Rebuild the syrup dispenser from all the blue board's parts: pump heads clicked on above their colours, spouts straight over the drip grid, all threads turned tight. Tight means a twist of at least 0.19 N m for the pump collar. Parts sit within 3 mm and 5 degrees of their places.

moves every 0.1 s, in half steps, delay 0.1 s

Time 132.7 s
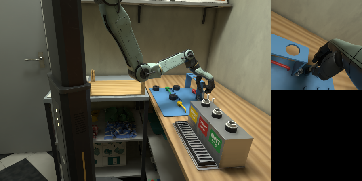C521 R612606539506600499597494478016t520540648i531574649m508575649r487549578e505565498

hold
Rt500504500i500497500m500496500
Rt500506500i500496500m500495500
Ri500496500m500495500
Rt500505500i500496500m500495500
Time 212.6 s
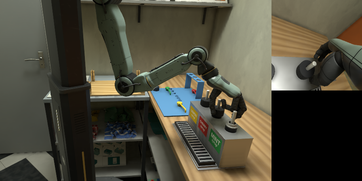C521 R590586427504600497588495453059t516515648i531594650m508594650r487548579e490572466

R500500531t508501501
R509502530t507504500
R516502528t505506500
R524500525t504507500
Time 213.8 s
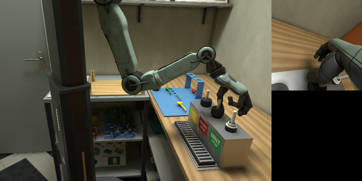C521 R603586434504600498588495452051t526523648i531594650m508594650r487548579e497570467

R507500459t491500500
R496500461t492497500
R482502465t493494500
R472502472t496492500
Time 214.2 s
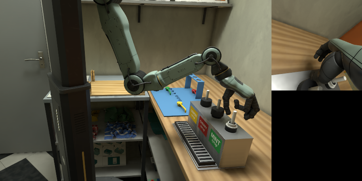C521 R604586426504600498588495452047t518527648i531594650m508594650r487548579e500568464

R464502484t498491501
R463500498t501492501
R464502506t502491501
R469502516t504492500
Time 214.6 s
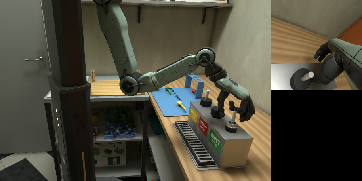C521 R596586423504600497588495452053t514521648i531594650m508594650r487548579e495570464

R475502521t505494500
R478502523t506495500
R486500527t507498501
R493500531t507499501
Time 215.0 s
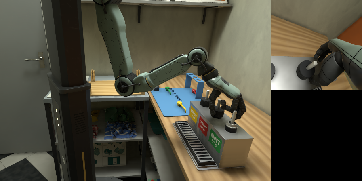C521 R590587427504600497588495452060t516515648i531594650m508594650r487548579e490572466

R502500533t507501501
R507500532t507504500
R516500528t506506500
R522500523t504507500
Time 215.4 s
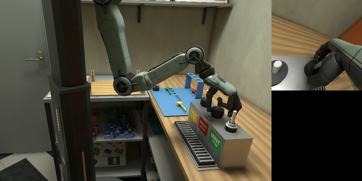C521 R590587433504600497588495453062t520512649i531594650m508594650r487548579e488572469

R527500517t503508500
R532500511t501510500
R536500501t500510499
R533500494t498511499
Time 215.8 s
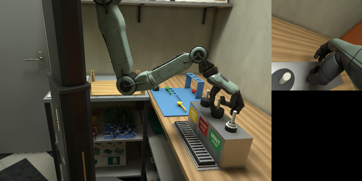C521 R596587437504600497588496452061t525514649i531594650m508594650r487548579e491572469

R533500485t496511499
R531498478t494509499
R526498472t492507499
R519498464t491503499
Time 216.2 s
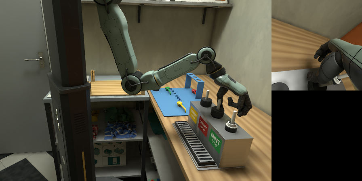C521 R603587434504600498588496452051t526523648i531594650m508594650r487548579e497570467

R507500459t491500500
R496500461t492497500
R482502465t493494501
R472502472t495492501
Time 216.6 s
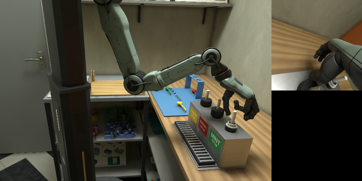C521 R604587426504600498588496452047t518527648i531594650m508594650r487548579e500569464

R464500484t497491501
R463500495t500491500
R464502506t502491500
R467502515t504492500
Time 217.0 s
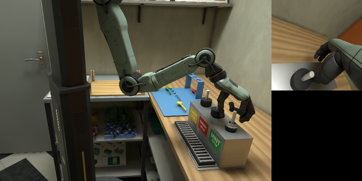C521 R596587423504600497588495452053t514521648i531594650m508594650r487548579e495570464

R474500520t505493501
R480500525t506495501
R483500527t507497501
R486500530
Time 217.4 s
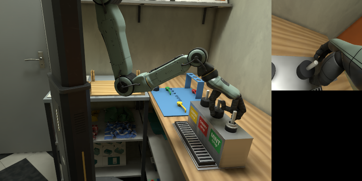C521 R590587427504600497588495452061t515514649i531594650m508594650r487548579e489572467

R488500537t506502500
R490500541t504503500
R494498526t500504500
R498500509t498504500
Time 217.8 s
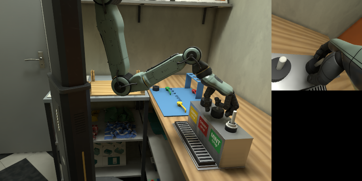C521 R588587435504600497588495452059t522515649i531594650m508594650r487548579e485573470

hold
hold
Rt499501500i500499500m500498500
R500500500500502500500t499504500i500495500m500495500
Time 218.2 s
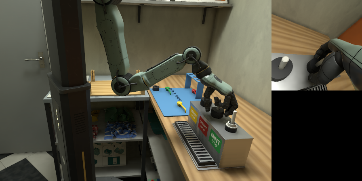C521 R588587435504600497588495452056t520518649i531594650m508594650r487548579e485573470

R500500500500504500500t499505500
R502500501500508500500t500505500i500496500m500495500
R502500501500524500500t500505500i500501500m500499500
R500500500500544500500t500500499i499500500
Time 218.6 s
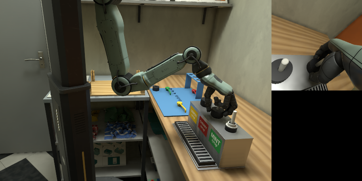C521 R588587435504600497585495447048t519522649i531590650m508589650r487548579e485573470

R499500502500560500500t501507499i499497500m500497499r500500499
R503500503500570500500t503514497i499493499m500493498r500500496
R504500501499576502500t503519496i499490498m499490497
R503500500499580502500r500500496
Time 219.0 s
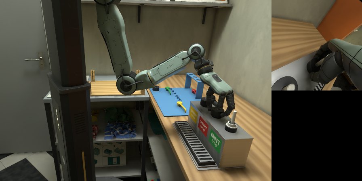C521 R588588435503600496557495418045t518524648i531589650m508589650r487548578e490572472

R504498501500572500500t507518497i499491499m499491498r500500497
R504498501499556502500t512518497i498491499m500492498r500500497
R506496502499534502500t515518497r500501497
R507498501500514500500t515518497i498491498r500501497
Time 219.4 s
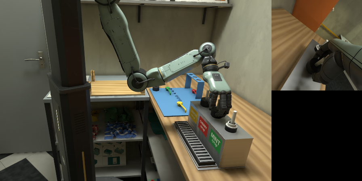C521 R588588435500600495506495400041t511526647i531588650m508585649r487549573e503568473

R506498499
R504498501500502500500t517518497r500501497
R506498499t513518497
Rt508508499i499496499m500497499r500500499
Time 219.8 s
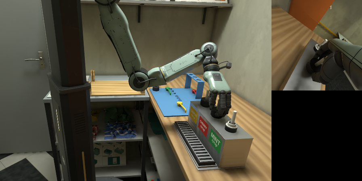C521 R588588435500600495503495400041t512526648i531588650m508586649r487550570e504568473

R506496499t499500500i500500501m499500500r500499502
Ri500501500m500501500
R504494501t500499500
R503480500i500501500m501501500
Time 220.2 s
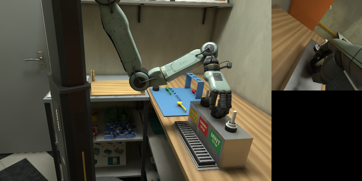C521 R588587435500600495503495400045t510524648i531589650m508587650r487549571e505567473

R502458501t501499500i500502500m500501500
R500454500500480500500t502495500i500505500m500505500r500500501
R500466500500452500500t505493501i500506500m500507500r500499504
R499470502500436500500t506494501r500499506
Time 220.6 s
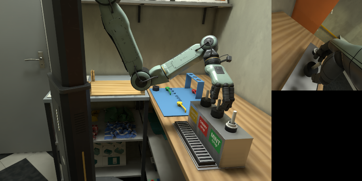C521 R589579435501600495514495401051t511522648i531592650m508591650r487549572e506567473

R498460506500434500500t506496501r500499506
R502458530500452500500i499501500r500500504
R510462567500476500500t503499500m500501500r500500503
R512472595500490500500
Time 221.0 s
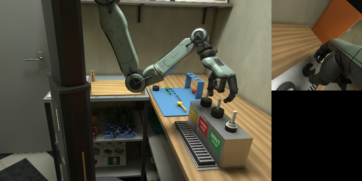C521 R589571440502600495552495415060t518516649i531596650m508595650r487548578e501569472

R510488604500494500500
R505500605502494501500
R502504605502494501500
R502508602503492500500
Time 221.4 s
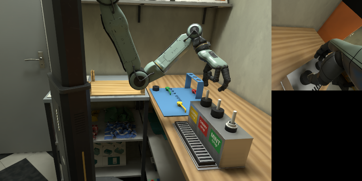C521 R590569463503600495557494418060t519516649i530596650m508596650r487548580e503568479

R499512602503492500500
R493516603502492501500
R490516603502490501500
R487518601502490501500
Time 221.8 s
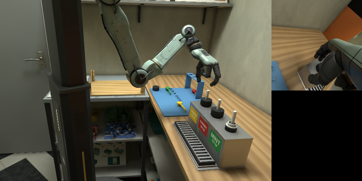C521 R590571486503600495562495422060t519516649i530596650m508596650r487548580e501568487

R483520600503490500500
R480522600503490500500
R479522599500490500500
R474524598500490500500
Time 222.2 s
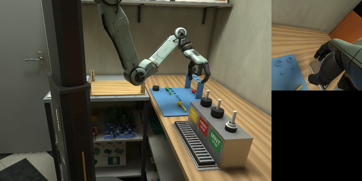C521 R586576508503600496568495426060t519516649i530596650m508596650r487548580e499568493

R471526598502490501500
R468526596502488501500
R465526593503488500500
R461528592503490500500
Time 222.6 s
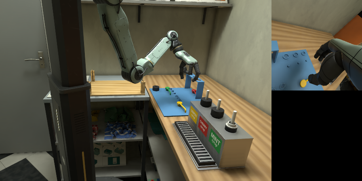C521 R579582530504600495573494432060t519516649i530596650m508596650r487548580e495568500

R456528591502490501500
R455528590502490501500
R455530587502490501500
R452532584502490501500
